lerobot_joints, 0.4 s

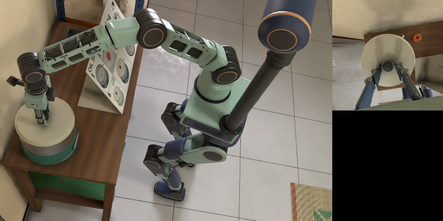R joints -28 51 17 58 -14 73 25, 548 375 215, -1 -1 -100, 31 -95 1, 44. Torso joints 335. Base. Camera 122 874 1375, 3 -52 -86, -93 -33 17
{"j1.pos": -27.8, "j2.pos": 51.4, "j3.pos": 17.1, "j4.pos": 58.0, "j5.pos": -14.2, "j6.pos": 73.0, "j7.pos": 24.8, "grip.pos": 32, "t1.pos": 335.1, "forward.pos": 0.0, "left.pos": 0.0, "turn_left.pos": 0.0}

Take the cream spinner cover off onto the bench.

{"j1.pos": -27.6, "j2.pos": 51.0, "j3.pos": 17.2, "j4.pos": 59.1, "j5.pos": -14.2, "j6.pos": 71.9, "j7.pos": 24.8, "grip.pos": 3, "t1.pos": 335.1, "forward.pos": -0.1, "left.pos": -0.1, "turn_left.pos": 0.0}
